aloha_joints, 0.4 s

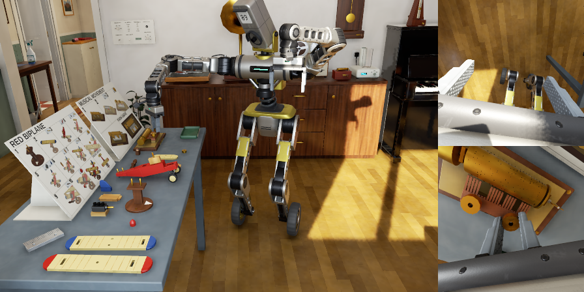R joints 104 65 -117 82 -82 77 47, 468 -430 61, 0 0 -100, -52 -85 0, 25. L joints 128 30 -115 68 -59 98 -147, 512 214 305, 0 0 -100, 0 -100 0, 110. Torso joints 311. Base. Camera 1874 476 612, -86 -35 -37, -37 93 -3
[2.231, 0.526, -2.007, 1.194, -1.025, 1.715, -2.559, 1.00, 1.819, 1.132, -2.039, 1.435, -1.428, 1.344, 0.814, 0.22, 0.311, 0.000, 0.000, 0.000]

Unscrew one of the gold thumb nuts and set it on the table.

[2.234, 0.521, -2.005, 1.183, -1.023, 1.724, -2.563, 1.00, 1.838, 1.128, -2.054, 1.432, -1.418, 1.351, -0.162, 0.11, 0.307, 0.000, 0.000, 0.000]
